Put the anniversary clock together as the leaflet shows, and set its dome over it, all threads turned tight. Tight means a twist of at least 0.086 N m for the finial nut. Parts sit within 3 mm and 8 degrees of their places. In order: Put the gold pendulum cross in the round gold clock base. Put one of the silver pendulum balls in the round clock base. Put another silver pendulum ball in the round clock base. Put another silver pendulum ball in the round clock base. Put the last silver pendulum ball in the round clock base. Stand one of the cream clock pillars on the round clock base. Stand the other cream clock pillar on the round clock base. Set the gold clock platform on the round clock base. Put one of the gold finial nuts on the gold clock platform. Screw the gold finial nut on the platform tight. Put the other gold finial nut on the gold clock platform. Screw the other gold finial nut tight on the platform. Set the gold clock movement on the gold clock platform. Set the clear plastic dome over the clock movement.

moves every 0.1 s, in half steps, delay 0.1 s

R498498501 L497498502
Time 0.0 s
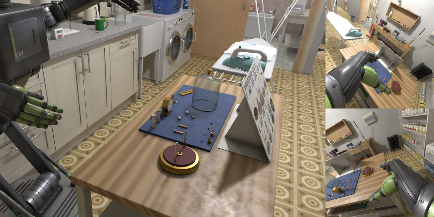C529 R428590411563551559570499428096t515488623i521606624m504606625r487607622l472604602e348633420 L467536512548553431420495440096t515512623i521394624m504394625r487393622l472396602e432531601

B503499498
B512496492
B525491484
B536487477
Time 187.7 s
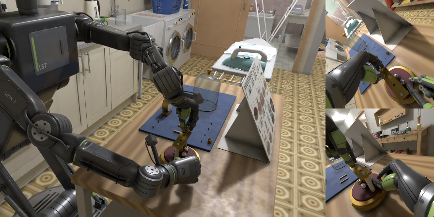C529 R529640419509554584598479502000t518538625i516557626m506544575r490540566l479539559e432602398 L528622439499600499433499426011t515465624i524438625m506440625r490460566l478461559e486568493

Lt500497499i499501500m500502499r500500499
L499498503500506500500t501494498i499504499m500505498r500500497l501499498
L501498502500530500500
Rt481487500 L501498502500556500500t500494498r500500497l501499497
L501498502500580500500m500503499r500500497e534488573
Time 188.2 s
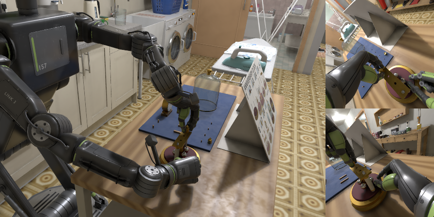C529 R529640419509554584598479502000t518538625i516557626m506544575r490540566l479539559e432602398 L528622440499600499423499437009t516464624i523439625m506442625r490460563l479460557e487568496

L501500502500594500500l500500498
L501500502500598500500r500500497l500500498
L502498499500600500500r500500497l500500498e520494586
L502500499501598502500
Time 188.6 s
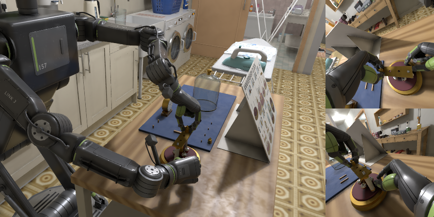C529 R529640419509554584598479502000t518538624i516557626m506544575r490540566l479539559e432602398 L528622440499600500400499501008t515464624i523439625m506442625r490460560l479460555e494567514

L500500500501598502500r500499498l500499498
L500500500500594500500e503506561
L502500499500590500500e502492543
L501500497500584500500t500494498r499499499l500499499
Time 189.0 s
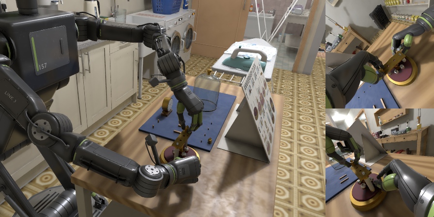C529 R529640419509554584598480502000t518537625i516557626m506544575r490540566l479539559e432602398 L528622440499600502426498567008t515464624i523440625m506442625r491459558l479459553e496566530

Rt482489499 L499500498500576500500t500492498m500503499l500499499
L500500500500574500500t500491497i500503499r499499499
L502500499500576500500t500490497m500504499r500499499l500500499
Rt482490500 L501500497500578500500r500499499
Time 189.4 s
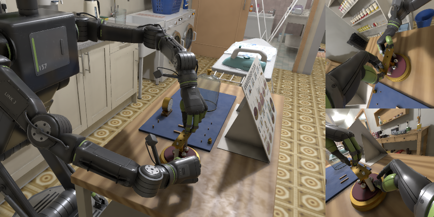C529 R529640419509554584598480502000t518537624i516557626m506544575r490540566l479539559e432603398 L529622440499600502475498597008t515464624i524440625m506442625r490458557l478458552e496568533

L499500498500576500500
L500500500500576500500r500499499
L497500499500562500500
Rt482491501 L497500499500534500500
